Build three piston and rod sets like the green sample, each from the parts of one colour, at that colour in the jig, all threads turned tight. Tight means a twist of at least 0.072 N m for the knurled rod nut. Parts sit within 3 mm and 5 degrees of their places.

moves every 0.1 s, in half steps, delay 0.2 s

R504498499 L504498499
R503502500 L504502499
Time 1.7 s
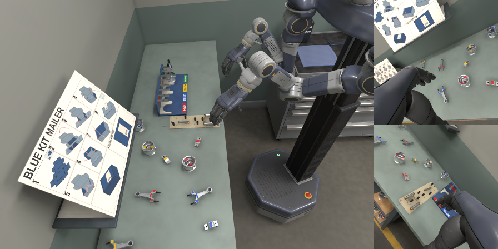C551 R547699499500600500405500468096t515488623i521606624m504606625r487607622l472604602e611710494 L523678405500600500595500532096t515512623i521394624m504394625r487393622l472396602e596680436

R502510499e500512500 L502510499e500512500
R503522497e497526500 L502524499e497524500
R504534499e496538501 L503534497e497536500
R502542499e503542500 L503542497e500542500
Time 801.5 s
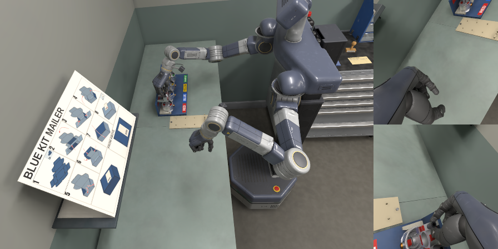C551 R447732498500600500427500431000t509535624i517555625m507544569r491540562l478541556e525710554 L500710387524597489586474457012t515473624i515435625m507457574r490460566l478461560e573687351

Rt504493501i499505500
Rt499496500i502503499
Rt492500500i507500500
Rt489504500i511497500
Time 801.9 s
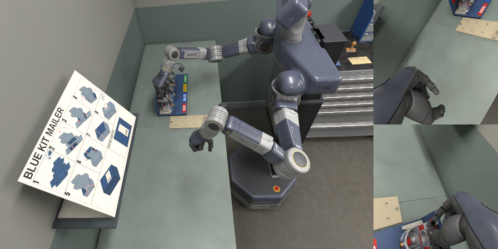C551 R447731498500600500427500431006t515531624i516559626m507544569r491540562l478541556e525710555 L500710387523597489586474457012t515473624i515435625m507457574r490460566l478461560e573687351

Rt490506500i510495500
Rt496507499i504493499
Rt504509499i498491498
Rt509511498i494489497
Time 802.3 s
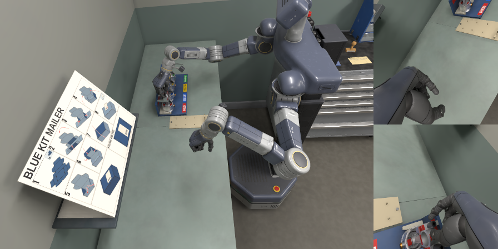C551 R447731498500600500427500431003t505533625i526558626m507544569r491540562l478541556e525710554 L500710387523597489586474457012t515473624i515435625m507457574r490460566l478461560e573687351

Rt510507500i495492498
hold
Rt509506499i497493497
Rt510507498i497493497
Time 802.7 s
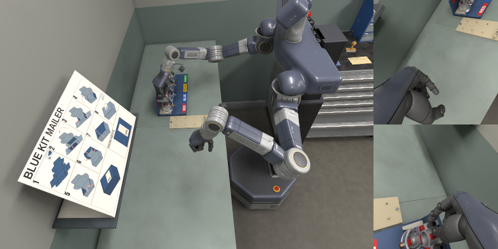C551 R447731498500600500427500431000t506538624i524553626m507544569r491540562l478541556e525710554 L500710387523597489586474457012t515473624i515435625m507457574r490460566l478461560e573687351

Rt510507497i496492496
Rt511508497
Ri496491496
Rt512509497
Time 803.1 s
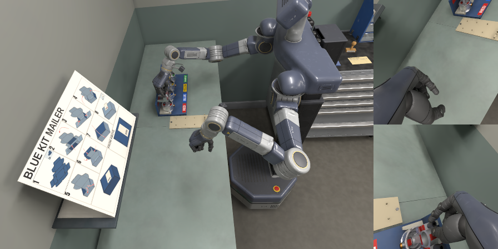C551 R447731498500600500427500431000t507537624i522554626m507544569r491540562l478541556e525710554 L500710387523597489586474457012t515473624i515435625m507457574r490460566l478461560e573687351

hold
Rt507509497
Rt506503499i501496498
Rt505495501i499503500
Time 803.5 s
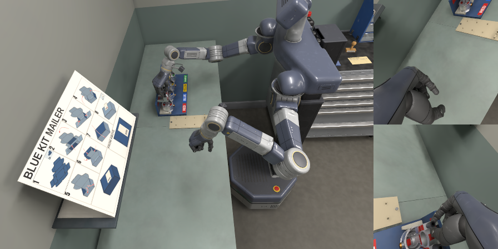C551 R446732499500600500427500432000t510536623i516555625m507544569r491540562l478541556e525710554 L500710387524597489586474457012t515473624i515435625m507457574r490460566l478461560e573687351

Rt505492501i499506500
hold
hold
Ri500501500
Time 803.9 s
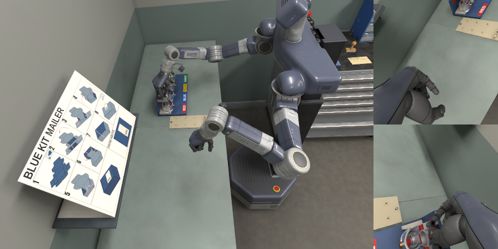C551 R447731499500600500427500432004t514532624i516558625m507544569r491540562l478541556e525710555 L500710387523597489586474457012t515473624i515435625m507457574r490460566l478461560e573687351

Rt499500500
Rt500501500
Rt499502500i499502500m500500502r500500502l500499501
Rl501498503
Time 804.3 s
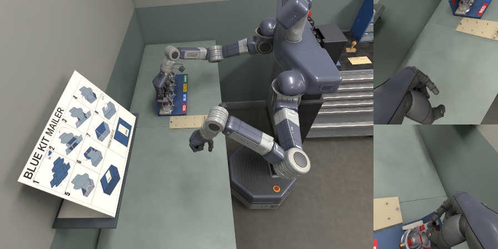C551 R447732498500600500427500431009t516529624i516561625m507544569r491540562l478541556e525710554 L500710387523597489586474457012t515473624i515435625m507457574r490460566l478461560e573687351

Rt499500500i500504500m499500502
Rt500498500i500503500m499500502r500500502
R503500503l500500501
Rt500499500m500500502
R501500502
R501500502
Rm500499501
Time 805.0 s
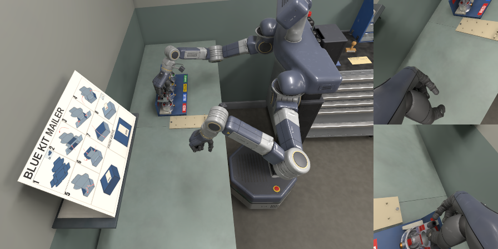C551 R447732498500600500427500431011t515528624i515565625m506544573r491540566l479539560e525710554 L500710387523597489586474457012t515473624i515435625m507457574r490460566l478461560e573687351

R504502502
hold
R503502503
R501498502
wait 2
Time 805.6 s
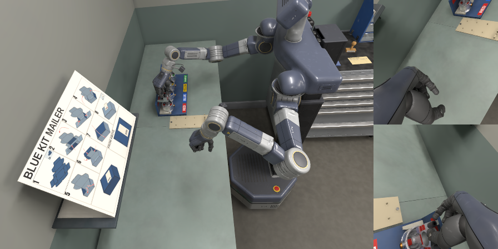C551 R447732498500600500427500431010t515529624i515565625m506543574r491540566l479539560e526710554 L500710387523597489586474457012t515473624i515435625m507457574r490460566l478461560e573687351

hold
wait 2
Rt500504500i500495500
hold
Rt500504500i500495500
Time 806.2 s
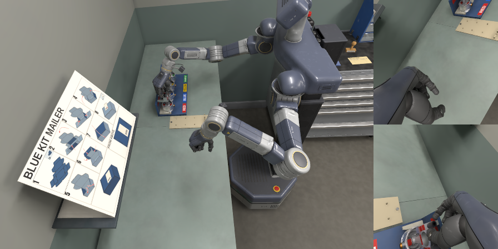C551 R447732498500600500427500432010t515529624i515565625m506543574r491540566l479539560e525710554 L500710387523597489586474457012t515473624i515435625m507457574r490460566l478461560e573687351

Rt500504500i500495500
Rt500499500i500495500
Ri501495500
R503500503t501504499i501496499
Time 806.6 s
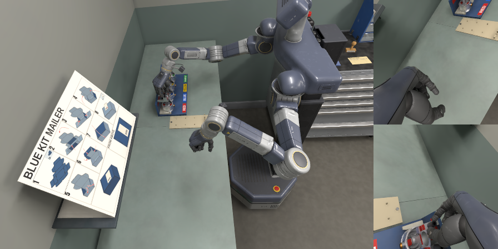C551 R447732498500600500427500431004t515532624i516560625m506543574r491540566l479539560e525710554 L500710387523597489586474457012t515473624i515435625m507457574r490460566l478461560e573687351

R503502503t501510498i501492497m500500498r499500499l500500498
Rt501514496i502488495m500500497r500500497l501500497
R503502503t501514496m500500497
R503504503t501514496i502487495m500500497r500500497l501501497
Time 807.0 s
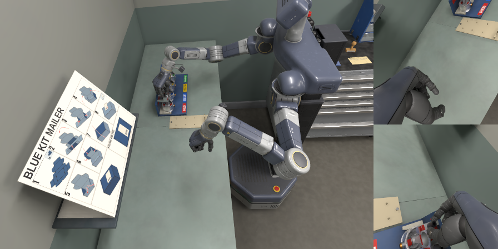C551 R447732498500600500427500431002t515533624i516557626m506543574r490540565l479539559e526710554 L500710387523597489586474457012t515473624i515435625m507457574r490460566l478461560e573687351

Rm500500497r500500497
Rm500500497l500500498
Rm500500497r500500497l500500498
hold
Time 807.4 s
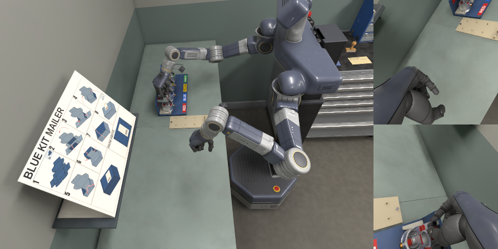C551 R447732498500600500427500431001t515534624i516556625m506544569r490540561l479540555e526710554 L500710387523597489586474457012t515473624i515435625m507457574r490460566l478461560e573687351

Rm500500497r500501497l500501498
hold
Rm500500497l500501498
Rm500500497r499501499
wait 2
Rm500501499r500501499l500501499
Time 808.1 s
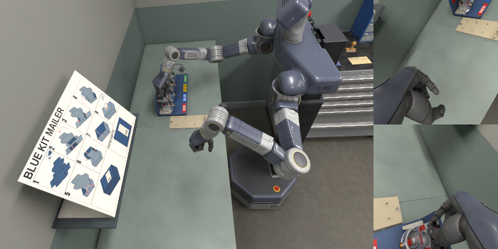C551 R447732498500600500427500431001t515534624i516556625m506544564r490541557l478541552e526710554 L500710387523597489586474457012t515473624i515435625m507457574r490460566l478461560e573687351

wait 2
R501502502500508500500
R501502502500520500500
R503504503500528500500
R503504503500530500500
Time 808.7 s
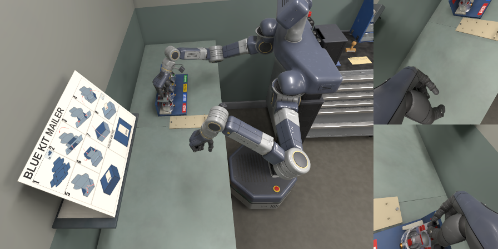C551 R447732498500600500426500433002t515534624i516556625m506545563r490542556l478542551e526710554 L500710387523597489586474457012t515473624i515435625m507457574r490460566l478461560e573687351

R503502503502532499500
R503504503502532499500
R503504503500530500500
R504502502500530500500t505514496r500501500
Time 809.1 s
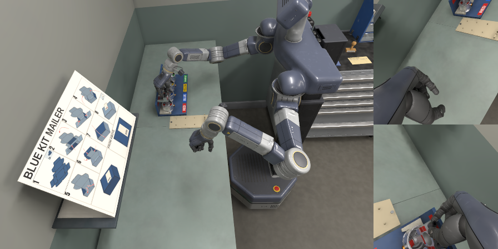C551 R447732498500600500413500451002t513534624i516556625m506545563r490542556l478542551e526712554 L500710387523597489586474457012t515473624i515435625m507457574r490460566l478461560e573687351

R504502502500532500500
R503504503500532500500
R503504503500532500500
R504504502500532500500t507514496i502488496
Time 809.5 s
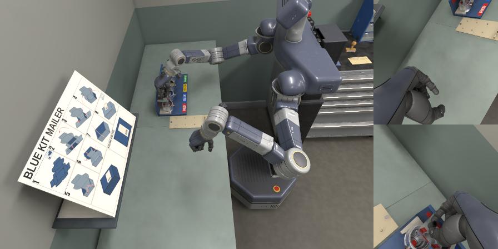C551 R447732498500600500405500469001t512534624i516556625m506545563r490543556l478542551e526713553 L500710387523597489586474457012t515473624i515435625m507457574r490460566l478461560e573687351

R503504503500532500500
R503504503502530499500
R503502503502532499500
R503504503500532500500t510514496
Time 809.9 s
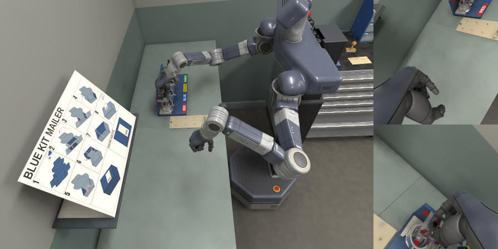C551 R447732498500600500400500495001t511534624i516556625m506545563r490543556l478542551e525713550 L500710387523597489586474457012t515473624i515435625m507457574r490460566l478461560e573687351

R503504500500530500500
R504502499500532500500
R503502497500524500500
R502502496500512500500
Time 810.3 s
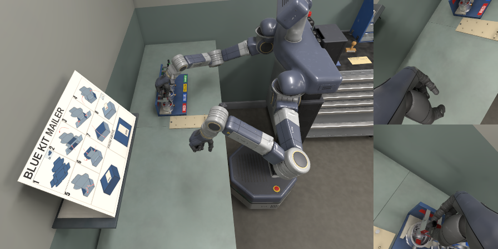C551 R447732499500600500402500518001t512535624i516556625m506545563r490543556l478542551e524712546 L500710387523597489586474457012t515473624i515435625m507457574r490460566l478461560e573687351

hold
hold
R502502496500504500500
R503502497500532500500
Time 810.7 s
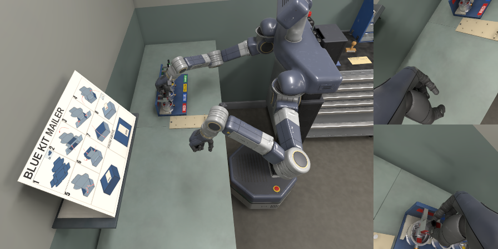C551 R447732499500600501404500529000t512535624i516556625m506545563r490543556l478542551e523711544 L500710387523597489586474457012t515473624i515435625m507457574r490460566l478461560e573687351

R503502497500562500500
R503504497500572500500
R503504497500564500500
R504502499500554500500
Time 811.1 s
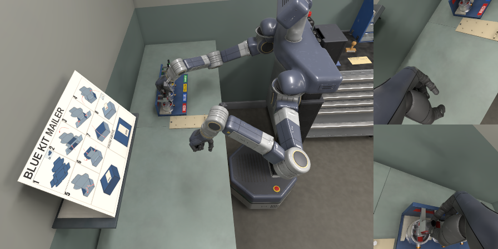C551 R447732499500600501414500551000t512535624i516555625m506545563r490543556l478542551e521709538 L501710387523597489586474457012t515473624i515435625m507457574r490460566l478461560e573687351

R504502502500548500500
R504504502500546500500
R504504499500544500500
R503502497500528500500t512512497i501492497
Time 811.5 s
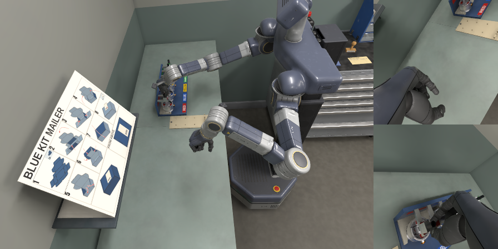C551 R447732500500600501442499582000t510536623i517554625m506545563r490543556l478542551e519705527 L500710387523597489586474457012t515473624i515435625m507457574r490460566l478461560e573687351

R500504497t506511497i502491496
hold
hold
R501500502500500500500t505509497
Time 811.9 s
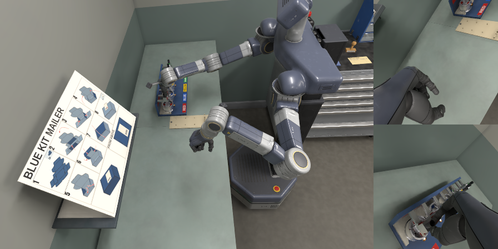C551 R448732500500600501461499592000t511538623i517553624m506545563r490543556l478542551e518701521 L501710387523597489586474457012t515473624i515435625m507457574r490460566l478461560e573687351

Rt505506498i500496498m500500502r500499502l500499501
Rt505499500i499503500m500500505r500496504l501498505
Rt504495501i498508501m500497508r500498508l500499506
Rt504494501i498509501m500499509r500499507l501498507
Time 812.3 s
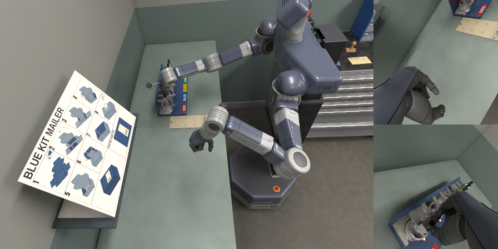C551 R448732500500600502461499592000t511538623i517553624m506545563r490543556l478542551e518701521 L500710387523597489586474457012t515473624i515435625m507457574r490460566l478461560e573687351

Rt505494502i498509502r500500505
Ri498508502
Rt502499500i498507502m500500502r500500501l500500501
Rt500501500i499507502r500500501
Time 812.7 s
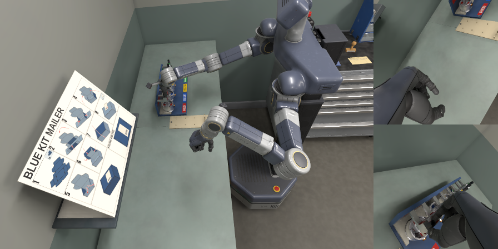C551 R447732499500600502460499592004t514531624i516558624m507543573r490540565l479539558e518701521 L500710387523597489586474457012t515473624i515435625m507457574r490460566l478461560e573687351

Ri498507501
Rt499501500i499508502
hold
hold
R502502506
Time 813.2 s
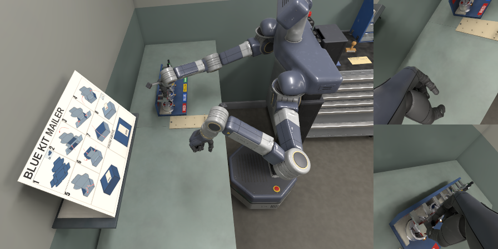C551 R447732499500600501460499592006t516531625i516561625m507543575r490540566l479539559e518701521 L500710387523597489586474457012t515473624i515435625m507457574r490460566l478461560e573687351

Ri498507501
Ri498507501
R502502506
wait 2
R502502506500492500500
R504502505500474500500t500501499
R504504505499462498500
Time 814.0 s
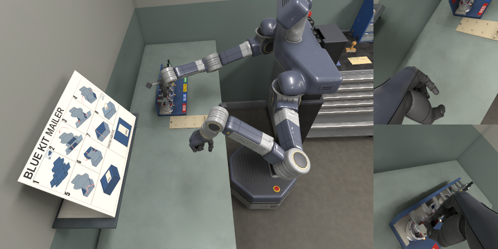C551 R447731499500600502460499592007t515531625i515563626m507543575r490540566l479539559e518701521 L500710387523597489586474457012t515473624i515435625m507457574r490460566l478461560e573687351

R504502502499460498500
R503502500500456500500i499503500
R503502500500450500500i500501500
R504502499499448498500i500498499
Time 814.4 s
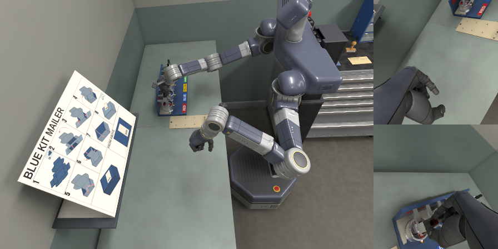C551 R448731500500600501437499577008t515532624i515567626m507543575r490540566l479539559e519705528 L500710387523597489586474457012t515473624i515435625m507457574r490460566l478461560e573687351

R504500499499446498500i500497499
R504498499500446500500i501496499
R506498500500448500500
R506500500500448500500i500498500
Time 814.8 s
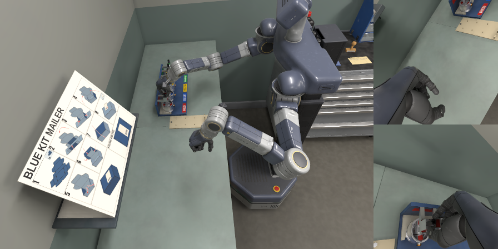C551 R448732499500600501412499547007t515532624i515565626m507543575r490540566l479539559e522711537 L500710387524597489586474457012t515473624i515435625m507457574r490460566l478461560e573687351

R503498500499448498500i500498500
R503498500499448498500
R503498500498446501500t500500501
R501500502498446501500i500498500
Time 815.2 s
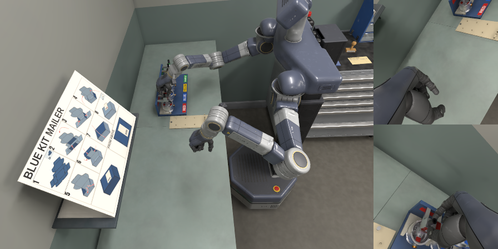C551 R448732499500600502400500509006t515532624i515563626m507543575r490540566l479539559e525715545 L500710387523597489586474457012t515473624i515435625m507457574r490460566l478461560e573687351

R503500503500448500500i500497500
R503498503500448500500
R503498503500448500500
R503498503499448498500i500497499
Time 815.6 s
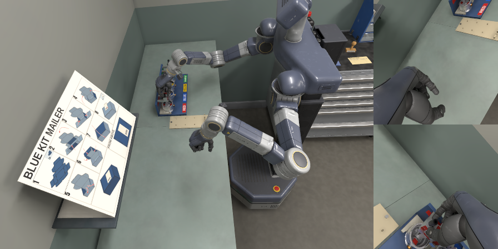C551 R448732498499600501405500469006t515532625i515563626m507543575r490540566l479539559e527716550 L500710387523597489586474457012t515473624i515435625m507457574r490460566l478461560e573687351

R503500503499448498500
R503500503500446500500
R503498503500446500500
R501498502498462501500i500498499
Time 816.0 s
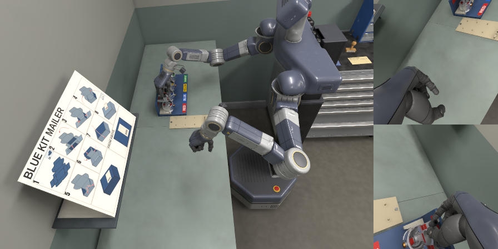C551 R448732499500600501424500434005t515532625i515562626m507543575r490540566l479539559e527715552 L500710387523597489586474457012t515473624i515435625m507457574r490460566l478461560e573687351

R501498502498484501500
R503498503500496500500t498501499
hold
R501498504
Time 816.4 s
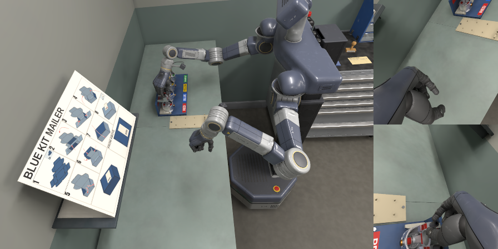C551 R448732498500600500441500419006t516531625i515561625m507543575r490540566l479539559e525712551 L500710387523597489586474457012t515473624i515435625m507457574r490460566l478461560e573687351

Rt497501499
hold
Ri500499500
R501500504
Rt501500501
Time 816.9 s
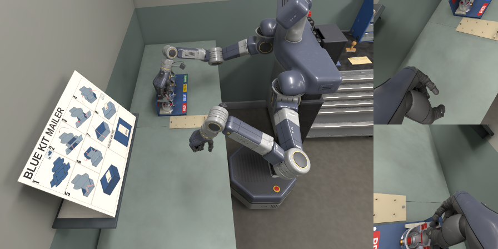C551 R448732498500600500441500419006t516531624i515561625m507543575r490540566l479539559e525712551 L500710387523597489586474457012t515473624i515435625m507457574r490460566l478461560e573687351

Rt501499501i500499500
Rt501504501i500500499
Rt501505500i500500499
Rt501506500i500499500
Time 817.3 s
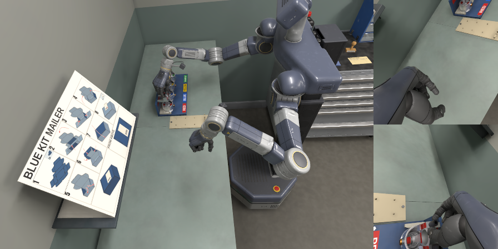C551 R448732499500600500441500419005t514532624i515562625m507543575r490540566l479539559e525711551 L500710387523597489586474457012t515473624i515435625m507457574r490460566l478461560e573687351

Rt501506500i500502501
Rt500505500
R504500502t500504498i500497499m500500499
R503502500t501508496i501491497m500500497r500500498l500500498
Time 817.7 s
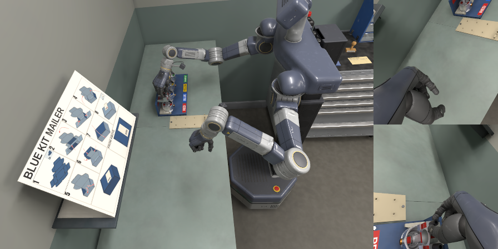C551 R448732499500600500441500419001t515537625i515563626m507543575r490540566l479539559e525712551 L500710387523597489586474457012t515473624i515435625m507457574r490460566l478461560e573687351

Rt501512495i502487496r500500497l501500497
R501502502m500500497
Rt501511496m500500497r500500497l501501497
R503504503m500500497r500500497
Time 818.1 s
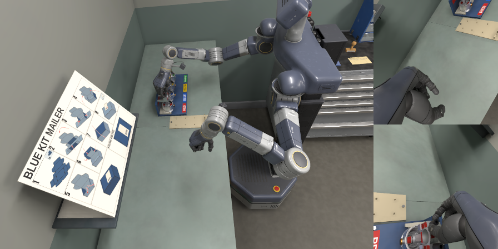C551 R448732499500600500441500419000t515539624i516561625m507543572r490540564l479539557e525712551 L500710387523597489586474457012t515473624i515435625m507457574r490460566l478461560e573687351

Rm500500497l500500498
Rm500500497r500500497l500500498
R501502502
Rm500500497r500501497l500501498
hold
Rm500500497l500501498
Rr499501498
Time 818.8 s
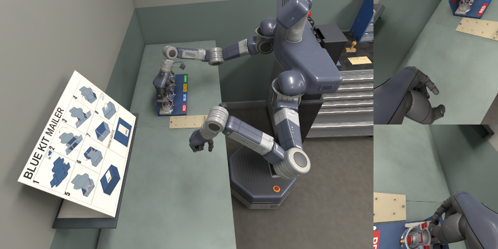C551 R448732499500600500441500419000t515539624i516561625m507544566r491540558l479540553e525712551 L500710387523597489586474457012t515473624i515435625m507457574r490460566l478461560e573687351

hold
Rm500501499r499501499l500501499
R501504502
Rr500502499
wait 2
R503504503500504500500
R503504503500520500500
R501502502500536500500
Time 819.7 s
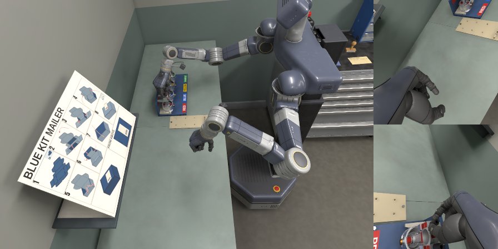C551 R448732499499600500441500419000t515539624i516561625m507545563r490543556l478542551e525712551 L501710387523597489586474457012t515473624i515435625m507457574r490460566l478461560e573687351

R501502502500544500500
R503504503500546500500
R503504503501546502500
R501502504501542502500
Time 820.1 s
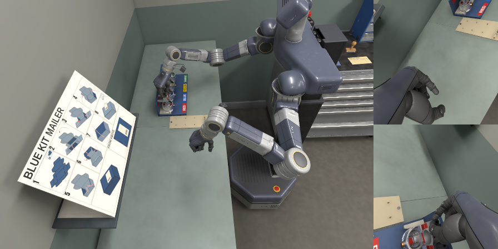C551 R448732499499600500425500434000t514539624i516561625m507545563r490543556l478542551e527715552 L500710387523597489586474457012t515473624i515435625m507457574r490460566l478461560e573687351

R501502504500524500500t505511497
hold
R502502506502502499500
hold
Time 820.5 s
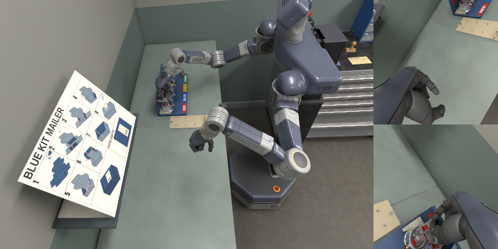C551 R448732498499600500410499456000t513539624i516561625m507545563r490543556l478542551e528717551 L500710387523597489586474457012t515473624i515435625m507457574r490460566l478461560e573687351

hold
Rt503508498i500493498e501514480
Rt501502499i500498499
Rt500499500i500501500
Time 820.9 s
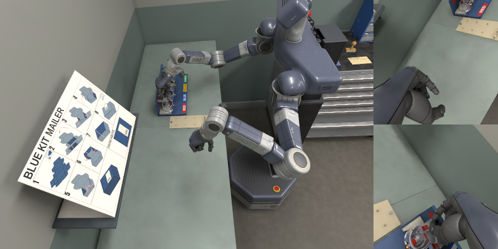C551 R448732498499600501410500457000t514539624i516561625m507545563r490543556l478542551e528717551 L500710387523597489586474457012t515473624i515435625m507457574r490460566l478461560e573687351

Rt500498500i500502500
hold
hold
hold
